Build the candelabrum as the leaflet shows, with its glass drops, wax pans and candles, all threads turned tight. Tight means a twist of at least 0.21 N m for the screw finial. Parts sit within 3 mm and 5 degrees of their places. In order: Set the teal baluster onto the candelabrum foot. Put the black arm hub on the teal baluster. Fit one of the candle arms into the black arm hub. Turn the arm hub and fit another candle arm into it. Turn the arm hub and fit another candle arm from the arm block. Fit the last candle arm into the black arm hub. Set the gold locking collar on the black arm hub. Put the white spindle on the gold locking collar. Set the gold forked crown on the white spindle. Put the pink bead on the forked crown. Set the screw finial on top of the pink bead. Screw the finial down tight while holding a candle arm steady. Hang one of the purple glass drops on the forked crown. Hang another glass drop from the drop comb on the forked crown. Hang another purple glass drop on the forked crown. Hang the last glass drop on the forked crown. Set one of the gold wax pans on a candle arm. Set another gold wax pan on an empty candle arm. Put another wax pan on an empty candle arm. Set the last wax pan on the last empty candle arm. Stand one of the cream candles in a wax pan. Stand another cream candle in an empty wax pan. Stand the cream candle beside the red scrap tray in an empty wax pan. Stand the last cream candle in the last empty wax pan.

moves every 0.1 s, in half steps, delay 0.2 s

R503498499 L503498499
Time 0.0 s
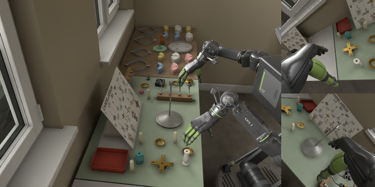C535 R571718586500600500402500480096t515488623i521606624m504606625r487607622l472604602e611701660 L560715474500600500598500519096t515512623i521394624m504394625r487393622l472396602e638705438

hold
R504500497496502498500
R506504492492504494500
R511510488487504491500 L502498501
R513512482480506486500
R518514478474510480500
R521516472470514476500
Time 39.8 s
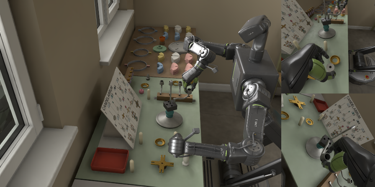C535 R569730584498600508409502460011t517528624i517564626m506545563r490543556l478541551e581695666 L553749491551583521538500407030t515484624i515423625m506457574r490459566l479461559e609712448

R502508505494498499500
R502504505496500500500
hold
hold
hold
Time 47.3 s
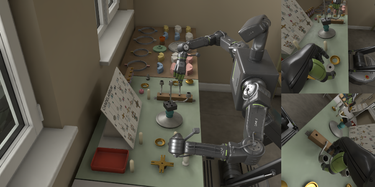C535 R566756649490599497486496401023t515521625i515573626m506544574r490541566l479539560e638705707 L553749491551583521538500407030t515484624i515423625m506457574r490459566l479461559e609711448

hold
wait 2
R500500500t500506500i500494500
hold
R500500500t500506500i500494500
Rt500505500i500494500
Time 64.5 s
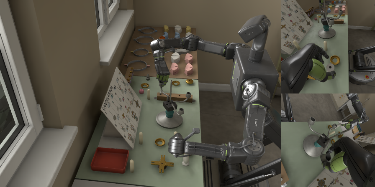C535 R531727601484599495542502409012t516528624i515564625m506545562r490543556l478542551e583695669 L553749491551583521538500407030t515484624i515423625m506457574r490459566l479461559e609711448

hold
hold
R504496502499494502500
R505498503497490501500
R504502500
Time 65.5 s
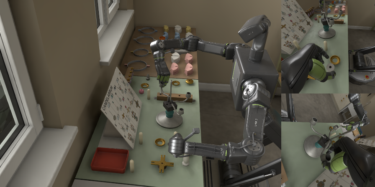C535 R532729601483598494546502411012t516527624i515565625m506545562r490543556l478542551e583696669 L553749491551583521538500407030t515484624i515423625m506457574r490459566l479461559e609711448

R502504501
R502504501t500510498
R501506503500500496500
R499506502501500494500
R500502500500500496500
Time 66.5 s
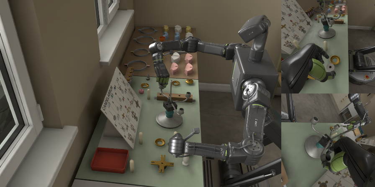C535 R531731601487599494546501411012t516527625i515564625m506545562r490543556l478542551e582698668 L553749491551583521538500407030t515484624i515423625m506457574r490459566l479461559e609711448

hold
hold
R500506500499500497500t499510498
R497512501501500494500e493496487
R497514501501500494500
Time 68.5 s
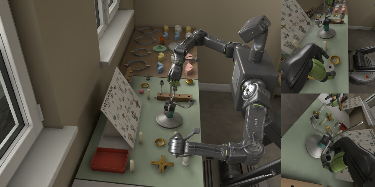C535 R553736601489599504467500406012t515527624i515563625m506545563r490543556l478542551e599695689 L553749491551583521538500407030t515484624i515423625m506457574r490459566l479461559e609712448

R541500467498554499500
R539498463500554500500
R533498461500554500500
R527498460500552500500
R522498466500544500500
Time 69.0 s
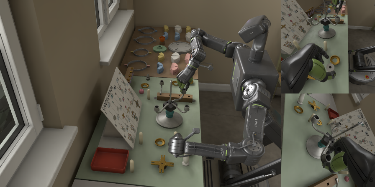C535 R564736592492599508426500433012t515528624i515563625m506545563r490543556l478542551e594691684 L553749491551583521538500407030t515484624i515423625m506457574r490459566l479461559e609712448

R515498474500532500500
R507498486500518500500
hold
hold
Rt501519494i503484494
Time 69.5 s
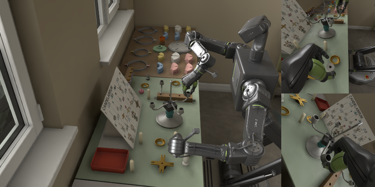C535 R569736585495599510409500458012t515527624i515563625m506545563r490543556l478542551e583688668 L553749491551583521538500407030t515484624i515423625m506457574r490459566l479461559e609712448

Rt501512497i502490497
Rt500510497i501492498
Rt500505499i500496499
Rt500501500i500499500
Rt500498500i500502500
Rt500497500i500504500
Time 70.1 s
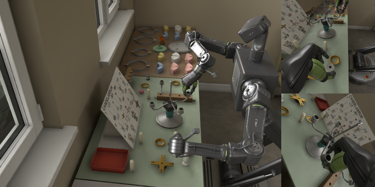C535 R568736585495599510409500458013t515526624i515564625m506545563r490543556l478542551e582688668 L553749491551583521538500407030t515484624i515423625m506457574r490459566l479461559e609712448

R501490507500498500500t500494500i500507500m500500502r500499502l500499501
R497476514500496500500m500499506r500497503l501498504e512480517
R488480532500488500500t500497500i500504500m500498508r500498506l500499503
R474500561498474499500t500500499m500499507r500499504l501498505
R466516581498466499500t500501500i500501500m500500505l500500503
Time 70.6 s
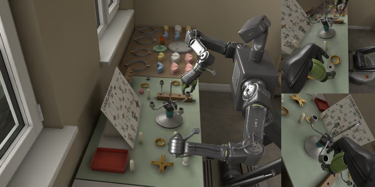C535 R567733587495599510411500455023t515520625i515571625m506544567r490541558l478541553e584686670 L553749491551583521538500407030t515484624i515423625m506457574r490459566l479461559e609712448

R462518588497466501500r500500502l500500503
R463518587499464502500m500500502r500500502l500500502
R461518586499464502500r500500502
R461518586499464502500r500500502
R461520586499464502500r500500502l501500501
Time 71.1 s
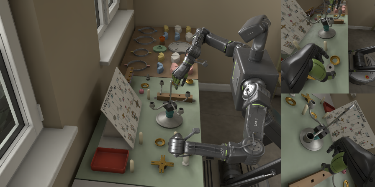C535 R557738608492599507428499430022t515521624i515573625m506543574r490540563l478540558e603693693 L553749492551583521538500407030t515484624i515423625m506457574r490459566l479461559e609711448

R461520586500464500500r500500502
R460518587500464500500
R461518586499464502500r500500501l500499501
R463520587499464502500
R463518587499462502500e488508494
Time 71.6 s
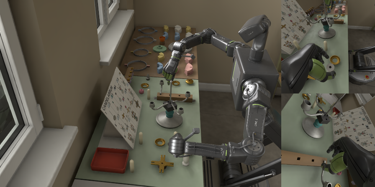C535 R546743631491600502455498411022t515521625i515573625m506543574r490540566l479540559e617697701 L553749491551583521538500407030t515484624i515423625m506457574r490459566l479461559e609711448

R462518584499462502500e475506487
R468522569501470503500e476516486
R481530546502480501500e479518487
R492526525502490501500
hold
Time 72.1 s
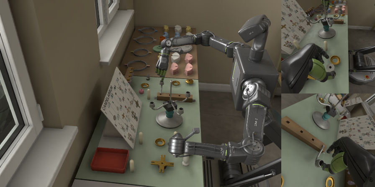C535 R536749652489599498483496401022t515521625i515573625m506543574r490540566l478539560e614701699 L553749491551583521538500407030t515484624i515423625m506457574r490459566l479461559e609711448

R502500501
R502498501500500500500
hold
hold
R501516498
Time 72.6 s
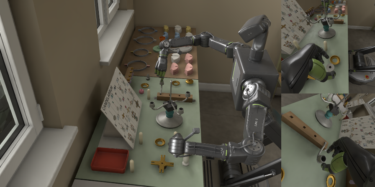C535 R535752654490599498486496401022t515521625i515573625m506543574r490540566l478539560e612703698 L553749491551583521538500407030t515484624i515423625m506457574r490459566l479461559e609711448

R501530498
R502530501
R501520503
R502510501
hold
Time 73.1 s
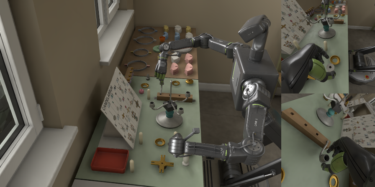C535 R535758653490599498486496401022t515521625i515573625m506543574r490540566l478539560e612705698 L553749491551583521538500407030t515484624i515423625m506457574r490459566l479461559e609711448

hold
R502500501t500505500i500495500
hold
Rt500505500i500495500
Rt500505500i500495500
Rt500505500i500495500
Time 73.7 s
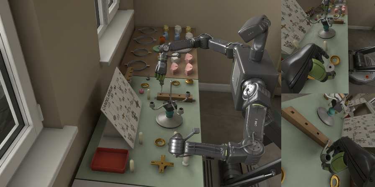C535 R535759653490599498486496401017t515524625i515569625m506543574r490540566l478539560e612706698 L553749491551583521538500407030t515484624i515423625m506457574r490459566l479461559e609711448

Rt500499500i500495500
R503498499t500505499i500496499
Rt501513496i501489496m500500498r500500498l501501498
R502498501t502522494i503482494m500500497r500500497
R502494501t502523492i503481493m500500497l501500497
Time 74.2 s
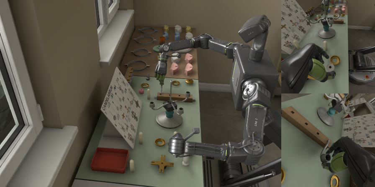C535 R535759653490599498486496401014t515526625i515565626m506543574r490540566l478539560e612706698 L553749491551583521538500407030t515484624i515423625m506457574r490459566l479461559e609711448

R502486501i503480493m500500497r500500497l501500497
R502476501t501515496i502486496m500500497r500500497
R503464504t501509498i502491498m500500497r500500497l500500498
R503454499500498500500m500500497r500500497l500500498
R498456481502492501500m500500497l500500498
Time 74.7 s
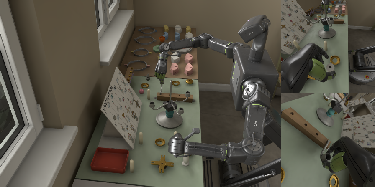C535 R535757653490599498486496401010t515529624i515564625m507544570r490540562l479539556e612705698 L553749491551583521538500407030t515484624i515423625m506457574r490459566l479461559e609711448

R495462457501484503500i501490497m500500497r500501497l500501498e471480486
R493458434501478503500t501511498i501489497m500500497l500501498
R490448419503472504500t501513497i501487496l500501498
R487442411503468504500t501510498i501490498m500501498r500501499
R488444409502468505500i501490497l500501499
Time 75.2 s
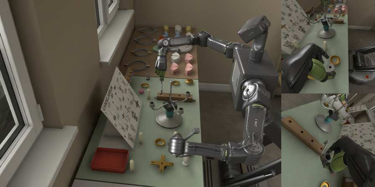C535 R534746645489599498497497400011t515528624i515565625m507544565r490541558l479540553e607700695 L553749492551583521538500407030t515484624i515423625m506457574r490459566l479461559e609712448

R490444410502468505500t501512497i502488497r500501499
R489442411502468505500t501514496i503486495r499501499e441470439
R489444411503468504500t501516495i503484495r499501499e444464429
R492450413502470505500t502518494i503482494e448468429 Le497502501
R507478420501480503500t502520493i503480493r500501500e464488446
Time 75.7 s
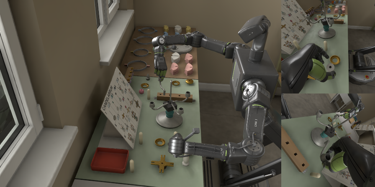C535 R530731620485599496527500404012t515528624i515565625m507545563r490542556l478542551e591695681 L553749491551583521538500407030t515484624i515423625m506457574r490459566l479461559e609711448

R515492434499490502500t502521493
R516514463i503479493
R509508487
R503510499t502517495i501482494
R502508501t502510497i500488496
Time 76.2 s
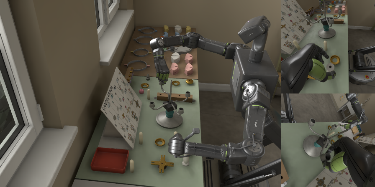C535 R531726601484599495542502409011t515529624i517565625m507545563r490543556l478542551e583691669 L553749491551583521538500407030t515484624i515423625m506457574r490459566l479461559e609712448

Rt502508498i500490497
hold
Rt501510498
hold
hold
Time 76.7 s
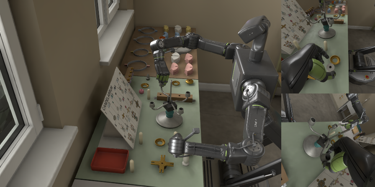C535 R531728601484599495542502409012t516528624i515565625m507545563r490543556l478542551e583692670 L553749491551583521538500407030t515484624i515423625m506457574r490459566l479461559e609712448

R502500501497498501500
R501504503494498499500
R501506503
R501506503
R504504502
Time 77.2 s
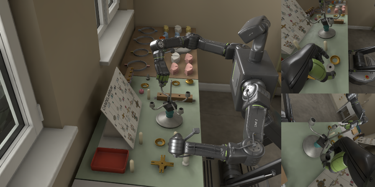C535 R531728601484598493543500410012t516528624i515565625m507545563r490543556l478542551e583693670 L553749491551583521538500407030t515484624i515423625m506457574r490459566l479461559e609712448

R504504502
R504504502
R502504501
R500506500500498496500
R498506499499498493500
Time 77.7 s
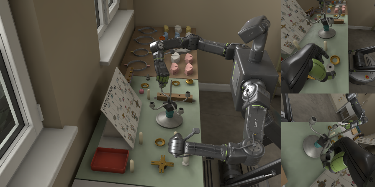C535 R531730601485599492543499410012t516528624i515565625m507545563r490543556l478542551e583694670 L553749491551583521538500407030t515484624i515423625m506457574r490459566l479461559e609712448

hold
hold
hold
R503498504
hold
